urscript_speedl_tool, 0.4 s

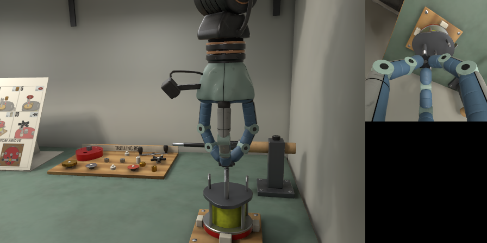R 67 153 473, 1 100 1, 20 -1 98, 10, tips 0 -13 145, 11 6 145, -12 6 145. Base. Camera 309, 0 20 98, 100 3 0

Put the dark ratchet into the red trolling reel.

speedl(in_tool([0.000, 0.000, 0.025, 0.00, 0.00, 0.00]), a=5)
rq_move(255)
set_thumb([0.000, 0.000, 0.000])
set_index([0.000, 0.000, 0.000])
set_middle([0.000, 0.000, 0.000])
set_base([0.000, 0.000, 0.000])
